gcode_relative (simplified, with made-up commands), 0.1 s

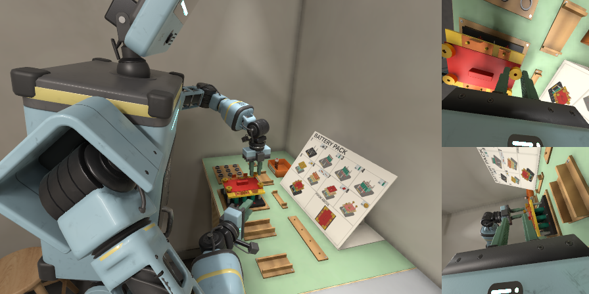R 326 70 131, 60 80 0, 0 0 -100, 28. L 407 335 109, 0 0 -100, 97 22 0, 25. Base. Camera 182 -563 633, 7 91 -40, 100 -8 0

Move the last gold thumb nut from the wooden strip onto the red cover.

T2 G91 G1 X-0.2 Y-0.3 Z-3.0 A0.0 B0.0 C0.0 S14.7
